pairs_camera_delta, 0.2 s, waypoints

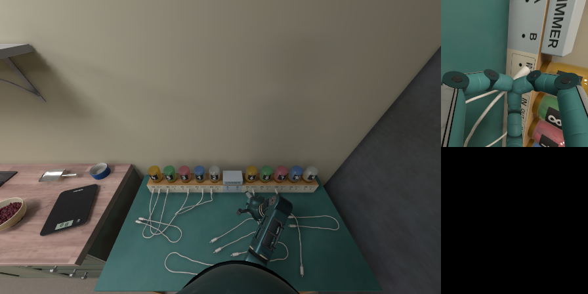R 150 260 776, -16 -8 98, 42 -91 0, 0, tips 0 -10 137, 4 3 135, -9 5 138. Base. Head 17 43. Camera 801, 0 -73 -68

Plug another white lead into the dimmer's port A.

position x=-38 y=-1 z=+5 rotation rx=-3.3 ry=+2.1 rz=+9.5 grip=+18 thumb thumb_x=+0 thumb_y=+22 thumb_z=-19 index index_x=-22 index_y=-13 index_z=-24 middle middle_x=+26 middle_y=-15 middle_z=-29 | head pan=-0.1 tilt=+0.0
